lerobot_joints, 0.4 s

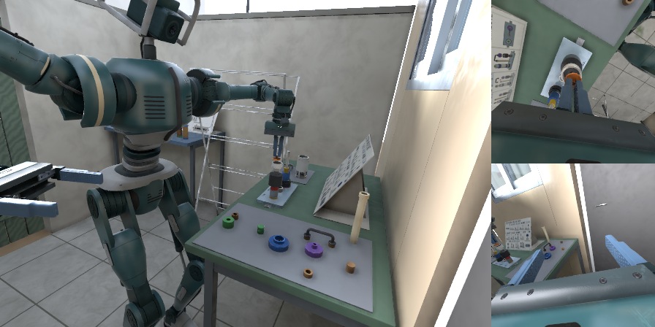R joints -2 125 -67 129 68 71 4, 320 -362 264, 82 57 -4, 57 -82 0, 110. L joints 107 82 -106 128 92 -88 -21, 337 329 198, 0 -1 -100, -92 -39 0, 6. Torso joints 407. Base. Camera 759 -516 458, -53 79 -31, 82 57 7
{"right_j1.pos": -2.2, "right_j2.pos": 124.8, "right_j3.pos": -66.8, "right_j4.pos": 129.1, "right_j5.pos": 68.4, "right_j6.pos": 71.4, "right_j7.pos": 3.8, "right_grip.pos": 100, "left_j1.pos": 106.7, "left_j2.pos": 81.5, "left_j3.pos": -106.1, "left_j4.pos": 128.1, "left_j5.pos": 92.3, "left_j6.pos": -88.3, "left_j7.pos": -20.9, "left_grip.pos": 5, "t1.pos": 407.2, "forward.pos": 0.0, "left.pos": 0.0, "turn_left.pos": 0.0}

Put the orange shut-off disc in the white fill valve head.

{"right_j1.pos": -2.2, "right_j2.pos": 124.8, "right_j3.pos": -66.8, "right_j4.pos": 129.1, "right_j5.pos": 68.4, "right_j6.pos": 71.3, "right_j7.pos": 3.8, "right_grip.pos": 100, "left_j1.pos": 105.6, "left_j2.pos": 80.8, "left_j3.pos": -106.6, "left_j4.pos": 127.4, "left_j5.pos": 91.4, "left_j6.pos": -87.1, "left_j7.pos": -20.9, "left_grip.pos": 0, "t1.pos": 407.2, "forward.pos": 0.0, "left.pos": 0.0, "turn_left.pos": 0.0}
